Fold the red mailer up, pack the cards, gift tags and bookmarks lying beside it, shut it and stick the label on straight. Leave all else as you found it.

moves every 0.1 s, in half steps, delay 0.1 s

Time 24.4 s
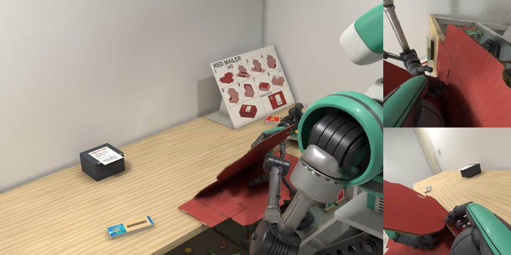C525 R562699598488551415401486506069t515504624i521586625m504591625r488590622l473590609e644657581 L552707578451569553431506428089t514505624i521401625m504402625r488401622l473402605e540678454

Rm499496500
Ri500502500
Ri500502500 Lt519493500
Li505504501
Rm500495500
Lt519493501
hold
Rm500494500r500499500 Lt519492501i504504501
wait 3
Rm500494500 Li504505502
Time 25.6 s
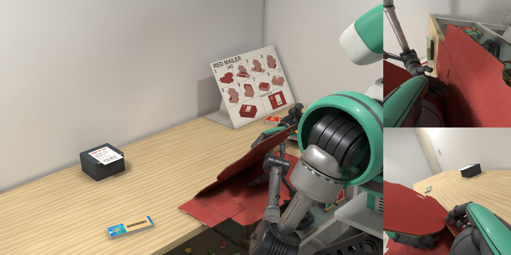C525 R562699598488551415401486506070t515504624i521589625m504590625r488590621l473590609e644657581 L552707578451569553431505428089t515505624i521401625m504402625r488401622l473402605e540678454

hold
Lt519492501
Rm500494500
Rm500493500 Lt520491501
Rr499499500 Li504504500
R499502502498502496500
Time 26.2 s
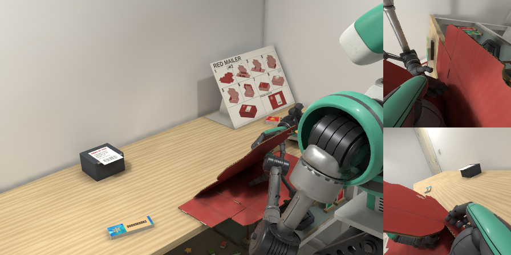C525 R562699598488551415401486506070t515504624i521589625m504590626r488590621l473590609e644657581 L552707578451569553431505428088t515505624i521402626m504402625r488401622l473402605e540678454

R495496506492508491500 Li503505500
R490492510486514486500r501500500
R485488511481518482500r501501500
R484490513481520482500m500497499
R483490514481518482500
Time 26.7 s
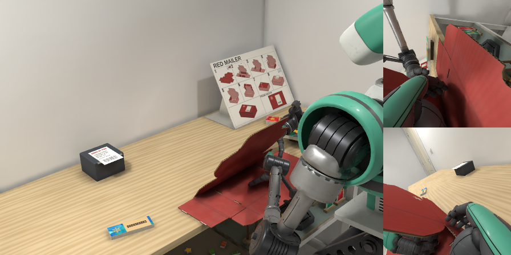C525 R560697599485545412401495515068t515504624i521589625m504587626r488589621l473590609e645657581 L552707578450569553431505428089t515505624i521401625m504402625r488401622l473402605e540678454

R482492516483518483500m500499499e499492507
R480494515486514483500e495490509
R483496514487512484500m499500500e494490508 Lt520490500
R483498514490510484500m499500500
R483498514490510484500m500501501
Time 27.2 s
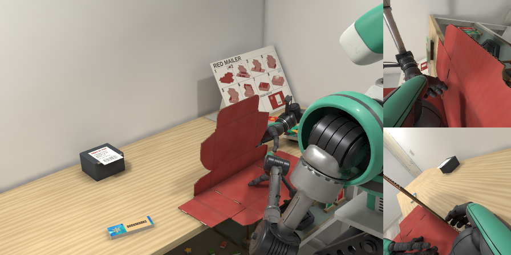C525 R555695602479536409405513528068t515504624i521589625m504586625r488590621l473590609e645656582 L552707578450569553431505428089t514505624i521401625m504402625r488401622l473402605e540678454

R483500514490512487500m500501501 Li503506502
R484502516490512487500m500502500
R484504516490514487500m500502500 Li503507502
R484502516489514488500
R486504514489514488500
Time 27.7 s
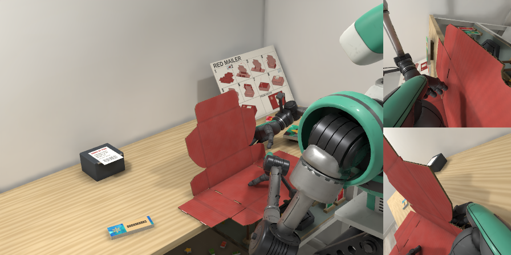C525 R551694606473531409411528536069t515504624i521589625m504589625r488590621l473590609e642654583 L552707578451569553430505428089t515505624i521401626m504402625r488401622l473402605e540678454

R492502519490512490500 Lt519490501
R518498535492512494500 Li504507501
R542492550495512496500 Lt519489501
R555488556494516498500
R556488554493520496500
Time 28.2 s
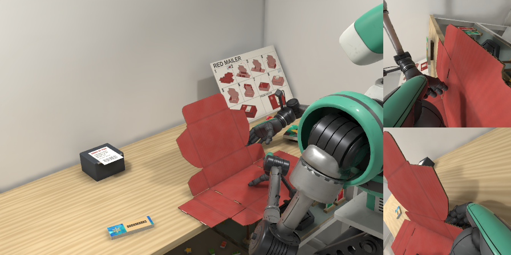C525 R553694613465527410418537543070t515504624i521589625m504589625r488590621l473590609e643652584 L552707578451569553431505428089t515505624i521401625m504402625r488401622l473402605e540678454

R556488554491522495500
R549488548493518496500
R528494529496510499500
R510500510497504500500 Lt519488501i504508501
hold
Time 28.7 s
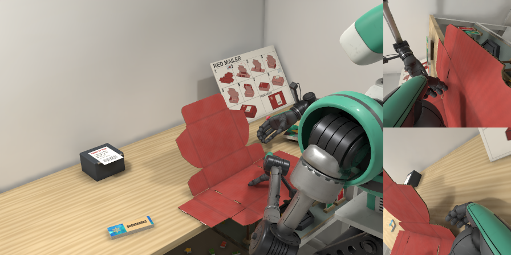C525 R565690625452523415427542553070t515504624i521589625m504589625r488590621l473590609e653652586 L552707578451569553431505428089t514505624i521401625m504402625r488401622l473402605e540678454

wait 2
Lt519489501
R496502502 Li503508502
R497504503 Lt519490501
R497504503
Li504509502
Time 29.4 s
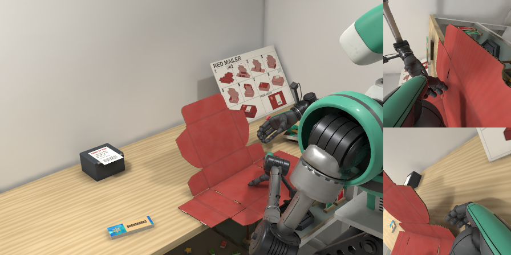C525 R565690625452522415427542553070t515504624i521589625m504589625r488590621l473590609e653652585 L552707578451569553431505428089t514505624i521401625m504402625r488401622l473402605e540678454

hold
Rt500501500i500499500m500499500r500499500l500499500 Lt515490501i503507501m500502500r500501500l500501500
R500498500509498492500t500505500i500495500m500495500r500495500l500496500 L495508493488498490500t504492501i501506500m500506500r500505500l500504502
R502494494521496484500l500497500e540486508 L492478491475496480500t502493500i500505500l500502501
R506492489529496480500t500505500i500495500m500495500r500495500l499500499 L488448490470496473500t501495500i500505500r500504500
R510492482532496480500t500505500m500499500r500496500l499501499 L485426490470496473500t498491500i500505500m500503500r500502500l500502501
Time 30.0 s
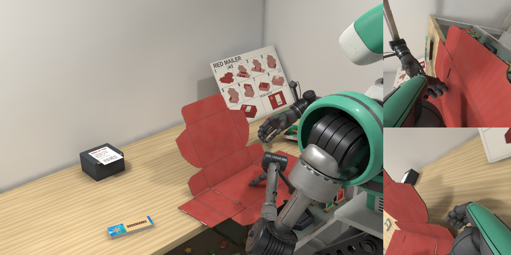C525 R565690625454531417428543555063t515508624i521585625m504586625r488586621l474584611e656651586 L551706577455576546432504427078t517499625i521406625m504407625r488405622l472404607e537677456

R513490475534496481500t499500500i500499500m500499500r500499500l499503499 L473436483470496473500t498500500i500501500m500500501
R517492470534496484500t500504500i500498500m500498500r500499500l499502498 L454454480472496471500m500499500
R518496463536496485500t501513499i500493499m500495499 L434494482472498471500m500499500
R517500454537496487500t500501500i500499500m500499500l499504498 L424534489473500470500
R516502440537498489500l500501499 L429552498473502470500
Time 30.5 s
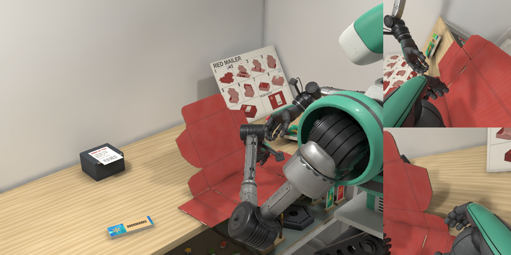C525 R569690618464561430432535565052t515515624i521581625m504582625r488583621l473583610e672646587 L543694572474594524434501425075t515498624i521408626m504408625r488407622l472406607e528671464

R513506428536500494500 L441548506476502470500
R511510415537500497500l500499500 L465538508484502479500
R507512407537500499500 L487532503492500491500
R505514400537500502500t500499500 L498526499
R505516397537500505500 L500526497
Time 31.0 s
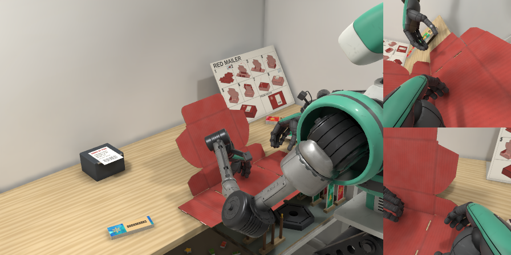C525 R573693601468583455434514574055t515512624i521582625m504582625r488583621l472585609e687639583 L531706572495600508433502426075t515498624i521408626m504408625r488407622l472406607e526668470

R506520399538500508500 L500524497
R504522402536502509500
R500520409537502512500 Lt501499500
R498518415535500514500
R497518422535498514500 Lt502499501
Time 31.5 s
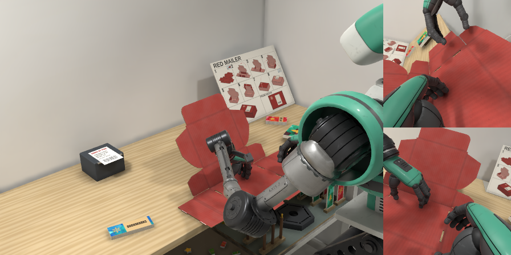C525 R575697575460591485435484574055t515512624i521582625m504582625r488583621l472585609e694645575 L532707572494600508433502426077t514500624i521408625m504408625r488407622l472406607e526668470

R498518428535496514500e505552447
R497518435537496515500e505546447
R496518442537494515500 Lt502498500i500499500
R497520451535492514500 Lt502498500
R499522457535490514500
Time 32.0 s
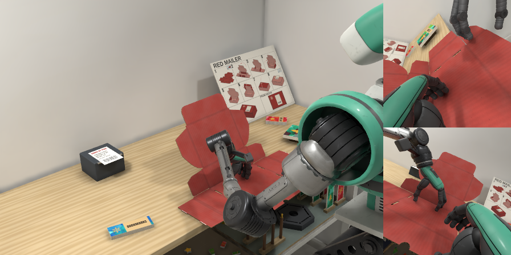C525 R575701558448585511437453562055t515512624i521582625m504582625r488583621l472585609e696658562 L532707572494600508433502426076t514499625i521408625m504408625r488407622l472406607e526668470

R499524470535488514500
R498528480534486512500 Lt503498501
R498532493534486512500
R497536503531484513500
R490526515522488511500
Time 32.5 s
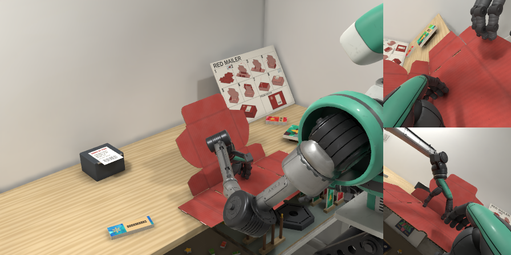C525 R574706550436571529440430538055t515512624i521582625m504582625r488583621l472585609e697663554 L532707572494600508433502426076t514499624i521408625m504408625r488407622l472406607e526668470

R481512526 L497524497
R474500531503498500500
R472496531
R479488522
R491478508498500499500 Lt503497500
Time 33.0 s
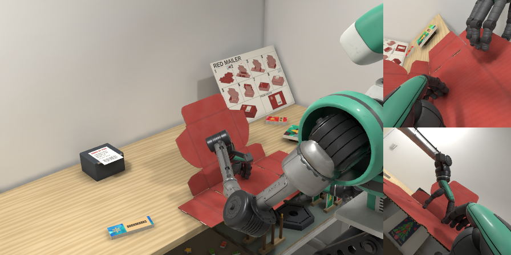C525 R570709556431564533441424526055t515512624i521582625m504582625r488583621l472585609e693664556 L532707572494600507433502426076t515499625i521408625m504408625r488407622l472406607e526668471

R500470500
R500470500498500499500
R497470503498500496500
R493468505t500503500
R491468508498500496500
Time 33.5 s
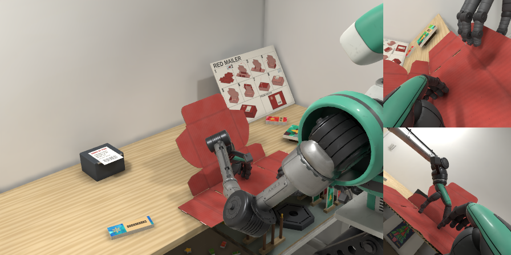C525 R569703557432566532440425527058t515509624i521582625m504582625r488583621l472585609e695663557 L531707572494600508433502426077t515499624i521408625m504408625r488407622l472406607e526668470

R488470511t500505500
R487472513498500496500t500506500 Li499499500
R486472514t500507500
R483474517498500496500t500509500e490496518 Li499500500
R482476519t500510500e489496519 Lt503497501
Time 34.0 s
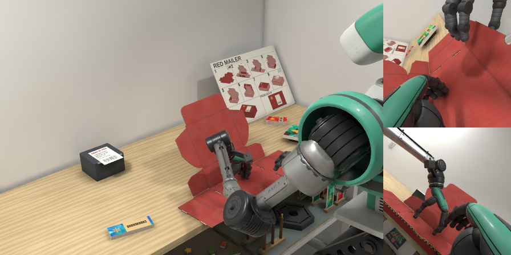C525 R567696559434568531438427528061t515506624i521582625m504582625r488583621l472585609e694662559 L531707572494600508433502426076t515499624i521407625m504408625r488407622l472406607e526668470

R481480520497500497500t500512500
R479484522t501513500
R477486522
R475490524t501513499
R475494526t501513499 Li501500500
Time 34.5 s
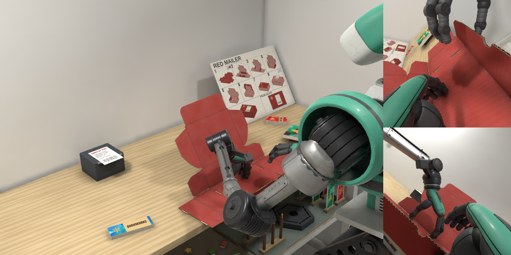C525 R562691564435570530437428529059t515508625i521582625m504582625r488583621l472585609e691661563 L531707572494600507433501426076t515499624i520407625m504408625r488407622l472406607e526668471

R475500526t501513499
R481500520 Li501501500
hold
R495502506501502498500
R496504505t499508499 Li501501501
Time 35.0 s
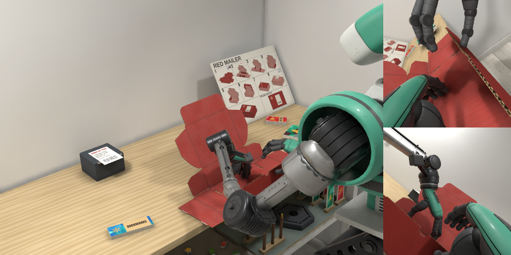C525 R558690568435570530437428529053t516514624i521582625m504582625r488583621l472585609e688663564 L531707572494600507433501426076t515499624i520407625m504408625r488407622l472406607e526668471

Rt499507499
Rt498506499 Li502501501
R491504511
R483508520t498504500 Li502502500
R478512526t498504500
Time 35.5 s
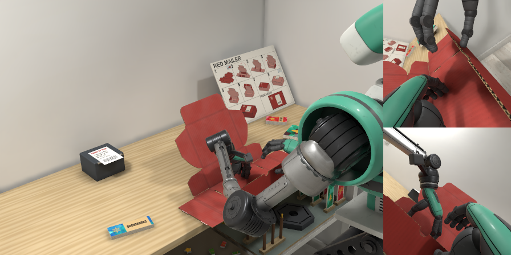C525 R558690568435570530436428529052t516515624i521582625m504582625r488583621l472585609e687663564 L531707572494600508433502425076t515498624i521407626m504408625r488407622l472406607e526668471

R477516528500500500500
R478518526t497503500
R481520523
R499510504t497502500e500498503
R523490478t497501500 Li501502500
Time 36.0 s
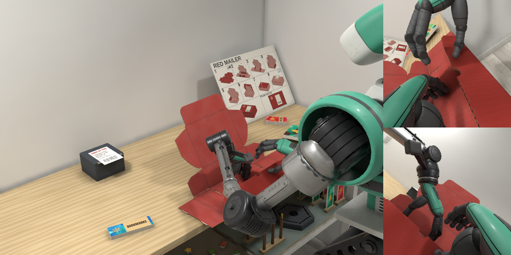C525 R553693573435570530437428529052t516515624i521582625m504582625r488583621l472585609e683665565 L531707572494600508433502425076t515499624i521407625m504408625r488407622l472406607e526668471

R530486467497500495500t497496500i500503500m500503500r500503500l500503500
R522494474490500487500t498493500
R508504491483498480500t499492500
R497508500478498474500t499496500i500499500m500499500r500499500l500499500
R491510505476498470500t500492500i500504500m500504500r500504500l500503500
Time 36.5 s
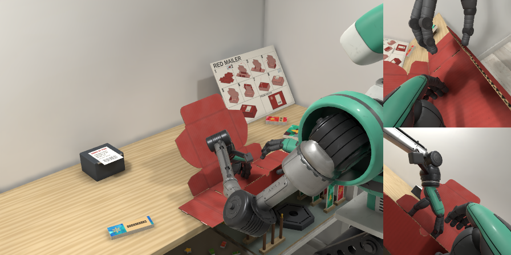C525 R558691567440576525431435533059t513510624i521584625m504585625r488586621l472588609e687661567 L531707572494600507433501425076t515499624i521407625m504408625r488407622l472406607e526668471

R491508505476498470500t500493500
R491510505475498471500t501494500
R491512508473500473500t501497500i500503500m500502500r500502500l500502499 Lt502497500
R490512510472500474500t501496500i500504500m500504500r500504500l500503499 Li501503500
R490512510472502474500e464482530
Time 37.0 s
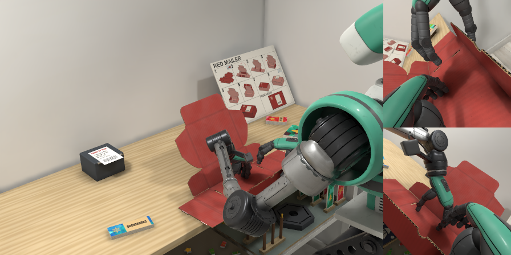C525 R557694568462592506417463543073t514501624i521589625m504589625r488590621l472590609e679656577 L531707572494600507433501425076t515499624i521407625m504408625r488407622l472406607e526668471

R490512510472502474500 Li500503501
R490512510472502474500t500498500i500503500m500503500r500503500l500504498 Lt502497501
R491512508472502474500t501499500r500502500
R492512506471504476500t501501500l500502499
R496514505471504476500
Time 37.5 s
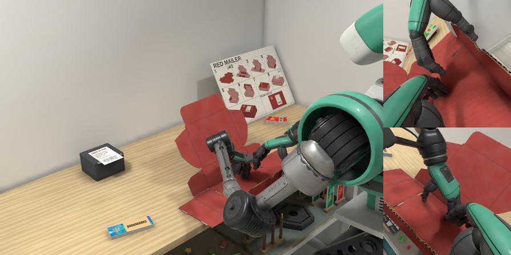C525 R556697569485597483413495549084t515495624i521594626m503594625r488594622l473593608e669653583 L531707572494600508433502425076t515499624i521408626m504408625r488407622l472406607e526668470

R497514503472506477500t500503500
R499514502472506477500t500503500
R500516500472506477500t500504500 Li501503500
R502520501478504482500
R500524503
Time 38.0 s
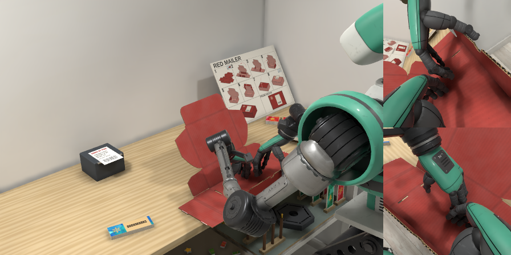C525 R557701568504591460418526551082t515498624i521594626m503594625r488595622l473593608e661653584 L531707572494600508433502425076t515499624i521408626m504408625r488407622l472406607e526668471

R499528502t499503501
R497530500 Li501504500m500501500r500501500l500501500
R500530500 L499502494498490496500t501494500i500506500m500505500r500505500l500504502
R501528498m500501500r499504501 L499474494498476493500t500495500l500503501e506510484
Rm500503500 L496446499500468490500t500496500i500506500m500505500r500505500l500505501
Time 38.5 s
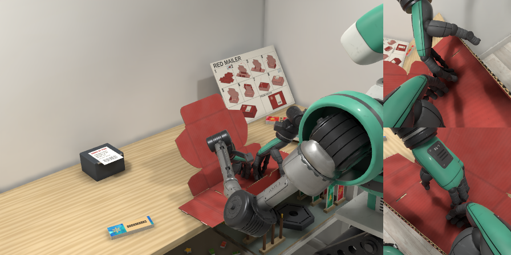C525 R557704569505590458419528551079t515499624i521594626m504592625r489590621l473593608e660654584 L532707572494600506435501424073t515497624i521409625m504409625r488408622l473408608e526668470

Rt499502500m500505500r498507501 L497432500500464490500i500502500m500501500r500504500
Rm500506500r497509501 L497432500499464492500t501484499i500509500m500504500
Rm500506501r497510501 L497436500501464493500t500497500i500501500m500503500
Rm499507501r496511501 L493440496501464493500t500492500i500505500m500504500
Rt499500500r496512501 L490446487501466493500t500506500i500497500m500501500
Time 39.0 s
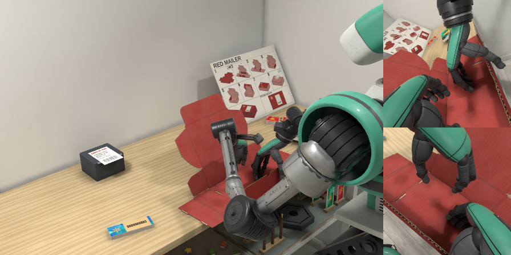C525 R557704569505591458419528551077t515501624i521594626m504591625r489589621l473593608e660654584 L531691571500600506462506408053t515485624i521419625m504415625r488415622l473413609e526669467

Rm499507501r496513501 L485454477501466493500t500504500
Rm500508500r496514501 L483462468504466493500i500497500m500499500
Rm500508500r495515500 L480470458508466494500
Rr495516500 L477480447509466495500
Rt500499500r495517499 L478492435512468495500
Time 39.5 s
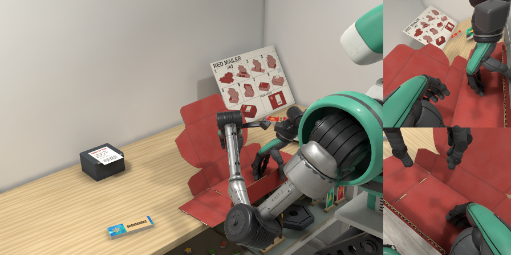C525 R557704568504591459419527551079t514500624i521594626m504595625r488590622l473594608e660654584 L529679563504599511493511401059t515490624i521416625m504416625r488415622l473413609e527670459

Rr495518499 L483502423515468494500e534518396
R504528498t501499500r495519498 L492518416517470496500e555516377
Rr495520498 L500532412518472497500e574506364
Rm500504500r495521498 L505544419520474498500e593496366
Rr495522497 L505552431523474498500
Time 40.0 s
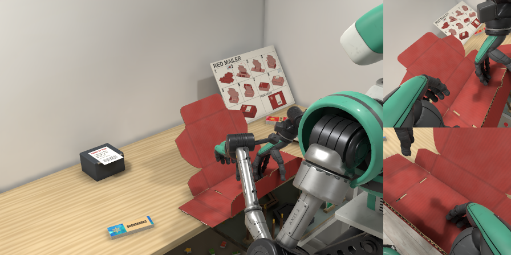C525 R557703568504591459419527551081t515499624i521594626m504596625r488591622l472594607e660654583 L526680543503596527522526406060t515491624i521416625m504416625r488415622l473413609e538674431

Rm500503501 L499552448523474498500
Rm500502501r495522497 L493546461521474499500
Rt500501501m500501501r494522497 L492532478516480500500
Rr494523496 L495516493
Rm500502500r495521497
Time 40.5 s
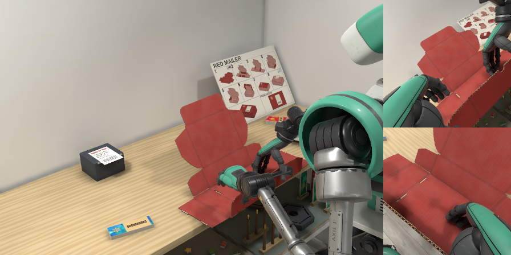C525 R557703568504591459419527552082t515499624i521594626m504597625r488592622l472594607e660654583 L526690530496589545542542420060t515491624i521416625m504416625r488415622l473413609e564670410

Rt500506500i500498500m500499500r499504500l500498501
Rt500513501i500494501m500497500r499501500
Rt501521500i500490501m500495500r499500500
Rt500516500r499501500
Rt500507500i500496500m499497501r499501500l500499500 L495502503
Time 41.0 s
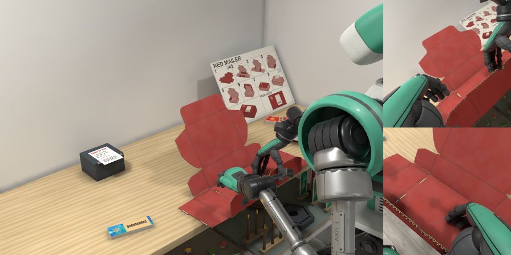C525 R556704569504591459419527551068t515508625i521589626m505594625r489588621l472592608e660654584 L526691530495589545543543420060t515491624i521416625m504416625r488415622l473413609e565670410

Rt500502499i500497499m499494501r499496501l500493501 L495502503
Rt500499499r499495501l500493501
Rt500499499i500499499r499495501l500494500
Ri500499500m499495501r499494501l500495500 L500502503
Rt499500500r499494501 L500502503
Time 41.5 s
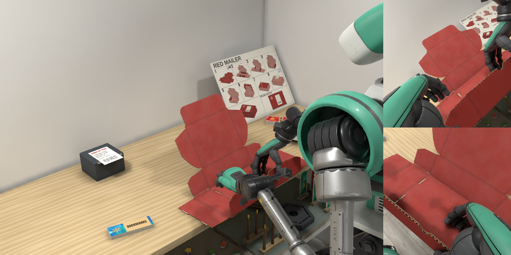C525 R556704569504591459418527551058t516513624i521582625m505589625r489585621l473585609e660654583 L525691530496589545543543420060t515491624i521416625m504416625r488415622l473413609e564671410

R509524492t499500500 L493504518500498500500
R509526492 L482506537500496500500
Rt499499500i500501500 L473504551498496499500
L468500551497498497500
L474498554496500499500
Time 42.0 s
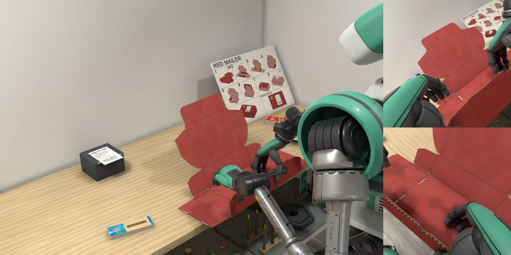C525 R556704569504591458418527551058t516512624i521582626m505587624r489581621l472581609e660654583 L522692536495589545544542421060t515491624i521416625m504416625r488415622l473413609e562675417

L485498555494500498500
Rt500495500i500505500m499501501r499508501l500509500 L501500558494500498500t501495500
Rt500489500i500510500m499507501r499512500l501510499 L511500559495498496500t501491500
Rt500489500i500511500m499510502r499514500l501509498 L524502556495498496500t502489500
Rm499511502r498517500l500506498 L532504552493500496500t503488501
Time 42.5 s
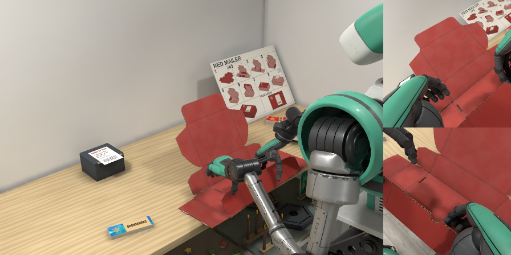C525 R556704569504591459418527551065t515507624i521587626m505588624r489581621l472590609e660654583 L520691549498592540545536419067t513498624i521416625m504416625r488415622l473413609e556681433

Rm499510502r498517500 L540506543489500494500t502490500
Rr498518500 L544508534488500493500t502492500e503508544
Rm498510502r497519499 L549510522481500489500e488504537
Rr497521499 L548512511475500487500t501497500e484502538
Rm498510502r497522498 L515492504489500494500e489498517
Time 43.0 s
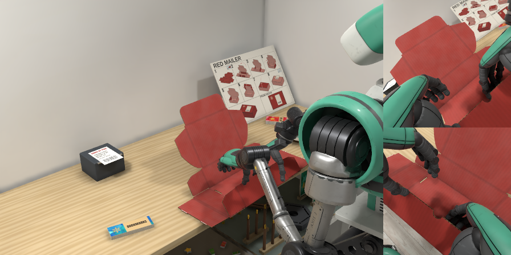C525 R557704568504591458419527551079t515500624i521594626m504592624r488586621l472595607e660655583 L531693559503596529547524415056t516487624i521416625m504416625r488415622l473413609e557683446

Rr497522498 L472468503513500506500t500500501r500501500l500501500e487496487
Rm499510502r497524498 L456458490522500511500t499505501i500495500m500495500r500495500l501499500
Rm499511501r496524498 L465466476516500508500t499507500
Rr496524497 L472474471t499507500r500496500
Rr496524497 L472480474501502498500
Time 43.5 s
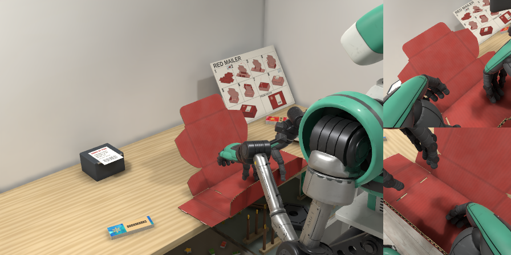C525 R557704568504591459419527552080t515499624i521594626m504593626r488591621l472595607e660654583 L529686556501594534546530417063t516491625i521412625m504412625r488411622l473412609e554682443

Rr496524496 L464490481492504488500
L455498486482504478500t500501500
Rr496524496 L448502491475504471500
Rm499510500r495525495 L448502491472506471500
L450502492473506473500
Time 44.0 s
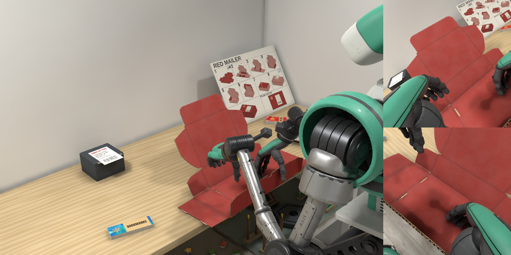C525 R557704568504591459419527552080t515499624i521594626m504594626r488592622l472595607e660654583 L521683550514596526547516413069t515495625i521411625m504411625r488410622l473412609e545680444

L451502490473506473500
Rr495526495 L451502490473504473500
L448502491473504473500
Rm499510499 L448504491473506473500
Rr495527494 L450506492476506472500
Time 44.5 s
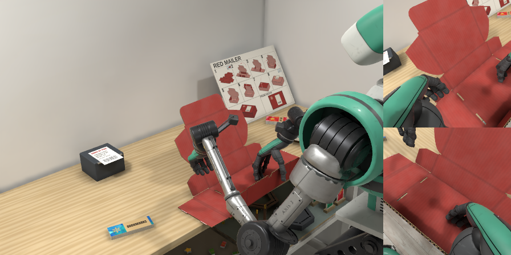C525 R557703568504591459419527552080t515499624i521594626m504594626r488592622l472595607e660654583 L510682545538593502542485411069t515495625i521411625m504411625r488410622l473412609e532674455

L443514500479504478500
L433524509484502484500
Rr495527494 L420538522491500492500
Rm500507500 L412548531497500497500
Rr494527494 L449552549
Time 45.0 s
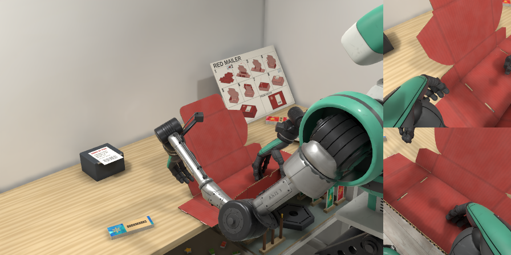C525 R557704568504591459419527552081t515499624i521594626m504596625r488592621l472595607e660654583 L496686544553584486535464413069t515495625i521411625m504411625r488410622l473412609e522666465

Rr494528494 L502550567
Rt501500500m500506500 L539534550500498503500
L549512512501496506500
Rm500504500 L555500491501494506500
Rm500503501 L551492482501492508500
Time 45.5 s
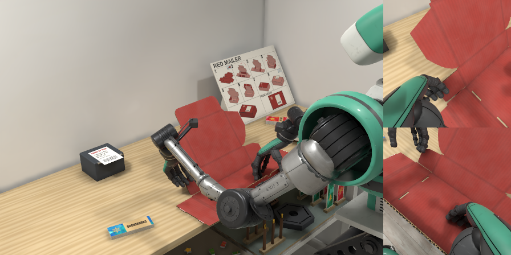C525 R557703568504591460419526552082t516499624i521594626m504598625r488595621l472595607e660654584 L496694553553584487536464414069t515495625i521411625m504411625r488410622l473412609e523665470

Rm500502501r494524494 L550490487501490508500
Rm500501501 L549490494498490509500
Rt499501501m500500501r495523495 L550492505498490509500
Rm500499501 L551492516498492509500
Rr495522495 L549498525500488510500
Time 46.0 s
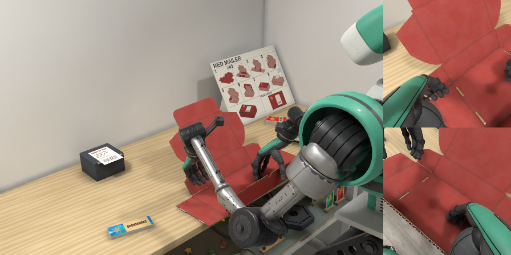C525 R557703568504591460419526552083t516499624i521594626m504598625r487596621l472595607e660654583 L510691550546588491546468417069t515495625i521411625m504411625r488410622l473412609e529672462

Rm500498500 L546504533503486513500
Rr495522496 L535514537507488516500
Rt500502500m500497501r495521496 L525520539512494517500
Rt500503500m500497501 L521526541513492519500
Rm500498500 L521526541512488520500
